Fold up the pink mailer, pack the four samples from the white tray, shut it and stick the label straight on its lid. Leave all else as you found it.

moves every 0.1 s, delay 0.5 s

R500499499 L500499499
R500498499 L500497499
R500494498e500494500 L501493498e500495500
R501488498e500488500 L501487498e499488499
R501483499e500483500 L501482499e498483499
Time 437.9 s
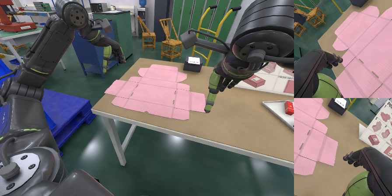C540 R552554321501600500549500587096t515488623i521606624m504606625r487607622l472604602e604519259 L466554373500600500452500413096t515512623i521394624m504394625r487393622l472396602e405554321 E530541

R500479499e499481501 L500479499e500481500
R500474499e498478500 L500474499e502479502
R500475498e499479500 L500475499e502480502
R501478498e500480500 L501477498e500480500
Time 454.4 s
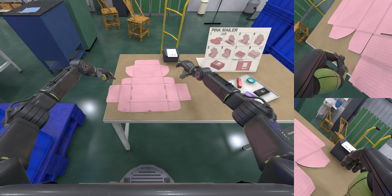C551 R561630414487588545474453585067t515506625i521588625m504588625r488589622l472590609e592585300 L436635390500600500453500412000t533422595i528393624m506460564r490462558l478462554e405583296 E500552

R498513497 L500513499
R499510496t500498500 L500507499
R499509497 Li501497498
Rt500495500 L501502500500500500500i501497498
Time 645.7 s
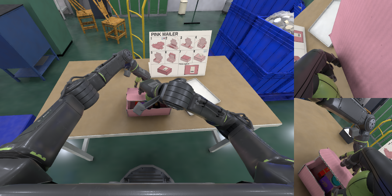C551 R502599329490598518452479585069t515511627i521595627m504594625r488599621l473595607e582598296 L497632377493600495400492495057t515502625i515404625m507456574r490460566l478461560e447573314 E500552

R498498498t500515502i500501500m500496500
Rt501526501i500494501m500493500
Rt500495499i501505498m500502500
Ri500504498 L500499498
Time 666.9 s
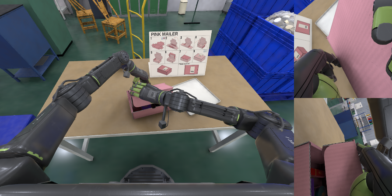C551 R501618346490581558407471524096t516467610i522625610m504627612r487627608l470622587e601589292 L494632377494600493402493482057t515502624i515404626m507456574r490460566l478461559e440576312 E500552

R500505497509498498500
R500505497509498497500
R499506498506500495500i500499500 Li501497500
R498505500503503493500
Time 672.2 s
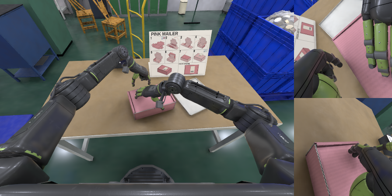C551 R506626343501600503411500546096t515468611i521624612m504624614r487626609l471621588e594589297 L493624379495600494402494481056t515501624i515405625m507456574r490460566l478461559e439573313 E500552

R508495505499492498500t500499500r500497503l500497503 L478498504510486494500t500494500i500507500m500501500r500500499
R508495505500492498500t500497499i500498502m500497503r500496503l500496503 L478499504510486494500t501485498i501515498m500500497r500500497l500500498
R508495505500491498500t500501501i500497502m500495503r500496503l500496503 L479499504510486493500t500498500i500503500m500500499r500499500l500500501
R508495505499491498500t500503502i500495503m500495503r500495503l500495504 L478498504511486493500t499503500i499495500m500500501r500500501l500500501
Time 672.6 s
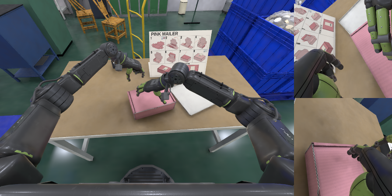C551 R509619345504600503407503536096t515474614i521621615m504622614r487621612l472617592e594583300 L485617384503600507407505464047t516496625i515411626m506456574r490460566l478461559e425574310 E500552

R508495505499492498500t500504502m500495503 L478498504511486494500t499507500i499491500
R507496504500492498500t500504502i501495503m500496503r500495503l500495503 L479499504510486494500t500501500i500498500
R508496504500492498500t500503502m500496503l500497502 L480499504510487494500i500501500
R508495505499491498500t500505503i500495503m500495503r500495503l500496503 L479499504510486494500t500496500i500504500
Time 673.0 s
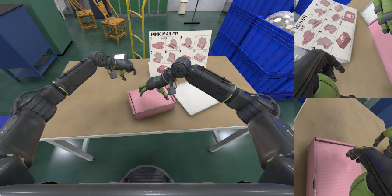C551 R513618348507600503403506523096t515476617i521615619m504618619r488617616l472613596e594581301 L475616387509597524418521447028t516483624i516425625m506456572r490460564l479461558e411579302 E500552

R508495505499491498500t500505503m500495502e496491506 L479499505511486493500t500489499i500510499m500500499r500500499l500500499
R508496504500492498500t500505503i500495502m500494501r500495501l500496503 L480499505511486493500t500496500i500504500m500500501r500500501l500501500
R509495505500492498500t500505502 L480499505510486494500t500492499i501509499m500500499r500500499l500500499
R508495505499491498500t500510503i500496502m500498501r500495500l500497502 L480498505510486494500t501484497i502516497m500500497r500500497l501500498
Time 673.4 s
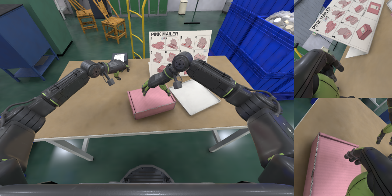C551 R516616350509600503401509510096t515481619i521610622m504612623r488611620l472607600e593578303 L466616390511591541433537436037t515489625i515417626m506457574r490460566l479461560e402584293 E500552

R508495505499491499500t501525505i499488503m500493501 L479498505511486494500t500497500i500504500m500500499r500499500l501500500
R508496505500492498500t500502501i500495500m500495500r500496500l501497501 L479499505511485494500t500503501i499497501m500500501r500500501l500500501
R508496504500492498500t500499499i500500499r500497500l501497501 L479499505511485494500i498492502
R508495504499492498500t500495498m500497500r500496500l500496502 L479499506511485494500t500501500i500499500
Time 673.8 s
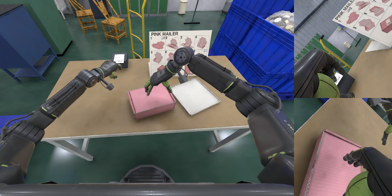C551 R520614353512599503401512497096t515486622i521605624m504605625r488605622l472604603e592575305 L456615393510582557452554431026t515482624i515424625m506457574r490460566l479461559e400592284 E500552

R508495505499491498500t500501499r500496500 L479499506511485494500i500501500m500500501
R508495505500491498500t500503500i500499498m499495500r500495500l499499501 L479500506510485495500i500501500
R508495505500492498500t500505501i500503499m500499500r500498500l500501500 L479500506510485495500t500490498i501509498m500500499
R508495504500492498500t500517501i500498500m500496500r500498500l500499500 L480499505511486494500t500496500i500504500m500499500
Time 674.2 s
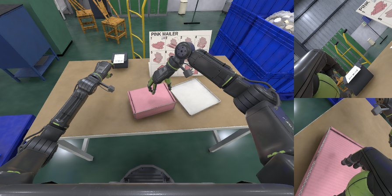C551 R523613356514599504402515484082t515499626i521593628m505599626r488601622l472599605e590573307 L447615396504571570473568432019t515477624i515430625m506457573r490460565l479461559e408606276 E500552

R507496503499493498500t500503500i500500499r500497500l500498501 L484500504509488495500t500490498i501511498m500500499r500500499l500500499
R505497502500494499500t500498499i500500499 L488500503507490496500t499502501i499498501m500500501r500500501l501500500
R502498501i500501499 L494498502504494498500t501489498i501511497m500500499r500500499l501500499
Ri500498499 L499498500t500504501i499495501m500500501r500500501l500500501
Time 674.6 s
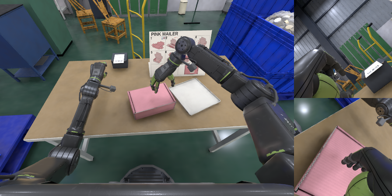C551 R527611358517598505406517471081t515498625i521594627m504595626r488595622l472595607e587570309 L437614399494559580494580440018t516477624i515430625m506457574r490460566l478461559e426618272 E500552

hold
Rt500503500i501500500m500499500 Ll500500501
Rt500500499i500499500 B501500499
Rt500499500i500499500 B508501490
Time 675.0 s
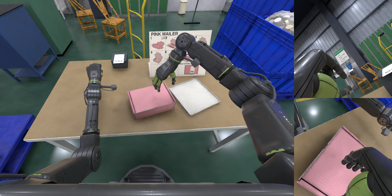C551 R529610360518598506409519462076t515503625i521595626m504592626r488592622l472593608e584568311 L430615401484550585509586451007t515469623i516438624m506457574r490460566l479461559e447620273 E500552

B520502475
R501501502499500500500t500499500 B529502463
B530502461
Rm500501500 B523502471
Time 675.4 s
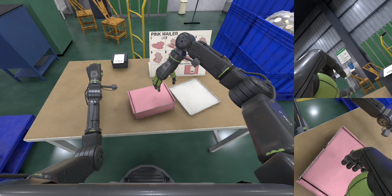C551 R529610360518598506409519462074t515503625i521593625m504591626r488592622l472593608e584568311 L430614401484550585509587451012t515472624i515434625m506456574r490460566l479461560e448620274 E500552

B510501488
R500494491
hold
hold
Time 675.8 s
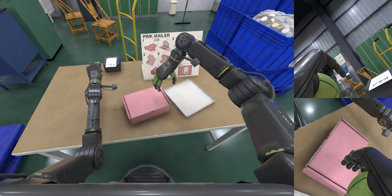C551 R529610361518598506410519462075t515502624i521592625m504591626r488592622l472593608e583568312 L430614402484550585509587451013t515473624i515433625m507456575r490460566l479461560e448620272 E500552

hold
hold
hold
hold
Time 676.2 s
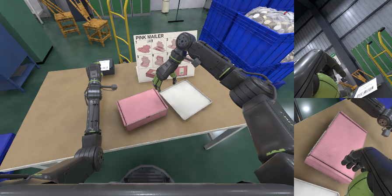C551 R529609359518598506409519462075t515502624i521592625m504592626r488592622l472593608e585568310 L430614400484550585509587451013t515473624i515433625m506456575r490460566l479461560e448621272 E500552

hold
hold
L499505506
L497513514
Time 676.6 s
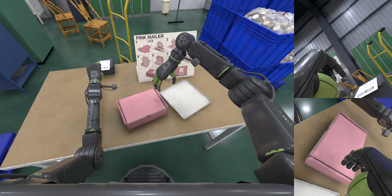C551 R529610360518598505409519462075t515502624i521592625m504592626r488592622l472593608e584568311 L430615401484550585509586451013t515473624i515433625m507456575r490460566l479461560e448620273 E500552

L497519518
L497522517i500501500
L497521515t500496499i500505499m500500499r500500499l500500499
L497517513t500498500i500502500m499500500r500499500l501500500
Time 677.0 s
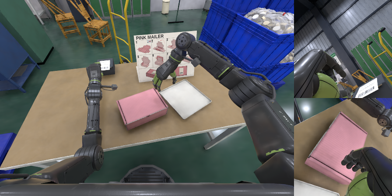C551 R529609360518598506409519462075t515502624i521592625m504592626r488592622l472593608e584568311 L430614402484550585509587451013t515473624i515433625m506456575r490460566l479461560e448620274 E500552

L496510516t500497500i500503500m500500499r500500499l500500499
L496504517t500501501i500499501m500500501r500500501l500500501
L497499511t500497500i500504499m500500499r500500499l500500499
Lt500501500i500499500m500500501r499500500l500500501
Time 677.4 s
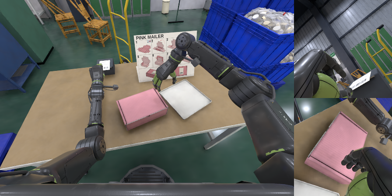C551 R529610360518598506409519462075t515502624i521592625m504592626r488592622l472593608e584568311 L429625410484550585509587451011t515472624i515435625m507456574r490460566l479461560e450615283 E500552

hold
Lt500501500i500499500r500500501
Lt500495499i500504499m500500499r500500499l500500499
Lt500498500i500501500m500500499r501500500l501500500
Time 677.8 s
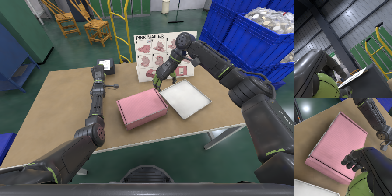C551 R529610360518598506409519462075t515502624i521592625m504592626r488592622l472593608e584568311 L428628416484550585509587451009t515470624i515436625m506457574r490460566l479461559e448609290 E500552

Lt500497499i500503499r500500499l500500499
Lt500503501i500498501r500500501l501500500
Lt500497499i500503499r500500499
Lt500492498i501508498m500500497r500500497l500500498
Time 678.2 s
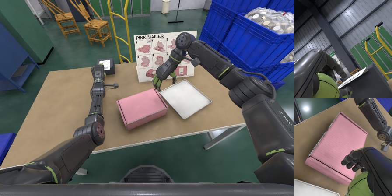C551 R529610360518598506409519462075t515502624i521592625m504592626r488592622l472593608e584568311 L427628417484550585509587451008t515470624i516437625m506457575r490460566l478461560e448608291 E500552

Lt500502500i500499500m500500501r500500501l500500501
Lt500500501i500500501m499500500r500500501l500499500
Lt499503502i499497502m500500502l500500501
Lt500498500i500502500
Lt500501500i500499500
Lt500499500i500501500
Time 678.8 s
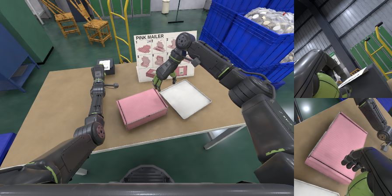C551 R529610360518598506409519462075t515502624i521592625m504592626r488592622l472593608e584568311 L427628417484550585509587451001t515465623i516441624m506457573r490460565l479461559e448608291 E500552

Lt500496499i500504499m500500499
Lt500498500i500502500m499500500
Lt500497499i500503499
Lt500501501i500499501m500500501
Lt500498499i500503499m500500499
Lt501493498i501508498m500500497r500500497l500500498
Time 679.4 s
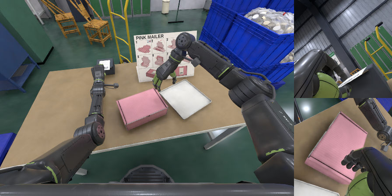C551 R529610360518598506409519462075t515502624i521592625m504592626r488592622l472593608e584568311 L427628417484550585509587451003t515466624i516440625m507457574r490460566l479461559e448608291 E500552

Lt500501501i500499501m500499500r500500501l501500500
Lt500504501m500500501r500500501
Lt500499500i500502499m500500501r500500501
Lt501492497i502509496m500500497r500500497l500500498
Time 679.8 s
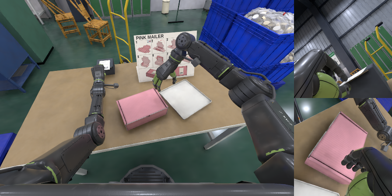C551 R529610360518598506409519462075t515502624i521592625m504592626r488592622l472593608e584568311 L427628417484550585509587451000t515464624i516443625m506457574r490460566l479461559e448608291 E500552

Lt501488496i502512495m500500497
Lm500500497r500500497l501500497
Lm500500497r500500497l501499497
Lm500500497r500500497
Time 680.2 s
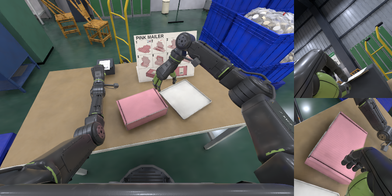C551 R529610360518598506409519462075t515502624i521592625m504592626r488592622l472593608e584568311 L427628417484550585509587451000t515463624i516444626m506456573r490460566l479461559e448608291 E500552

Lm500500497r500500497l500500498
Lm500500497r500500497l500500498
Lm500500497l500500498
Lm500500497r499499498l500499498
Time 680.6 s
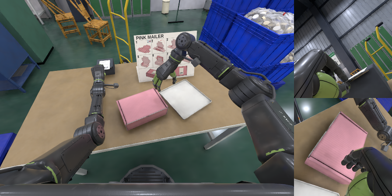C551 R529610360518598506409519462075t515502624i521592625m504592626r488592622l472593608e584568311 L427628417484550585509587451000t516460623i517447624m506456571r490460563l479461557e448608291 E500552

Li502510496m500500497
Lm500499498l500499499
Lm500499498r500499499l500499499
hold
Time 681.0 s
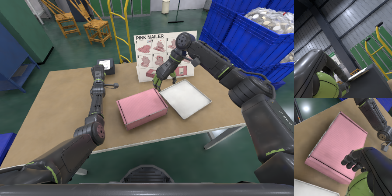C551 R529610360518598506409519462075t515502624i521592625m504592626r488592622l472593608e584568311 L427628417484550585509587451000t515460623i517447624m506456567r491460559l479460554e448608291 E500552

Lr500498499l500499499
hold
hold
Le494500500
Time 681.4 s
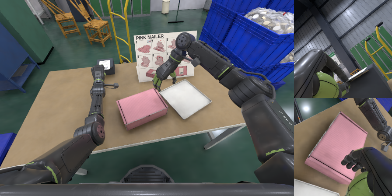C551 R529610360518598506409519462075t515502624i521592625m504592626r488592622l472593608e584568311 L427628417484550585509587451000t516460623i517447624m506455563r490459557l478459551e448608291 E500552

Le490500499
L501499499e490500500
Le491499500
Le491499500
Le491498500
Lt502491497e490498501
hold
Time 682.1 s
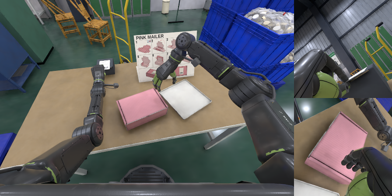C551 R529610360518598506409519462075t515502624i521592625m504592626r488592622l472593608e584568311 L427628417484550585509587451000t515460623i517447624m506455563r490458556l478458551e445609290 E500552

L502499499e490498501
Le488497501
Le489497502
L502498499e490496502
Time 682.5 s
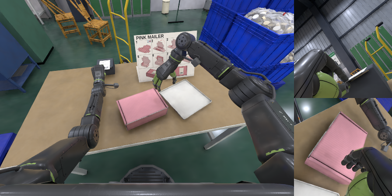C551 R529609360518598506409519462075t515502624i521592625m504592626r488592622l472593608e584568311 L427628417484550585509587451000t515460623i517447624m506455563r490458556l478458551e441609290 E500552

Le489495502
L503498499e489495503
Le489494503
L503498499500501499500e489493504
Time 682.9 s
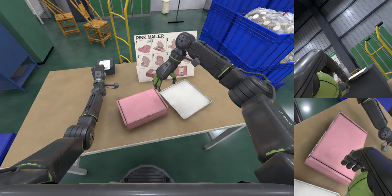C551 R529609360518598506409519462075t515502624i521592625m504592626r488592622l472593608e584568311 L427628417484550585509587451000t515460623i517447624m506455563r490458556l478458551e438609290 E500552

Le489493504
L503499499e489492505
L504499499e489491505
Le490490506
